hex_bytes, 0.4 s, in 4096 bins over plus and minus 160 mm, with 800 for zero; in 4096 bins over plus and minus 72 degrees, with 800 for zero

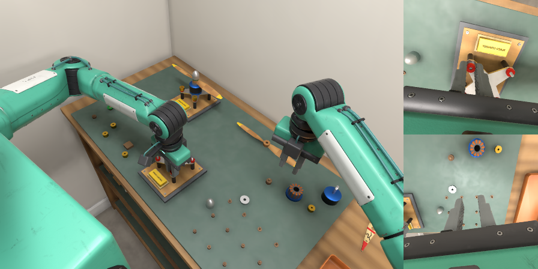R 223 553 401, 0 100 -1, 78 0 -63, 25. L -76 676 469, -1 100 0, -70 -1 72, 15. Base. Camera 769, 1 74 67, 100 -1 0

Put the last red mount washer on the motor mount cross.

800800800800800800C6A7FE7FD839800800800FEE800800800
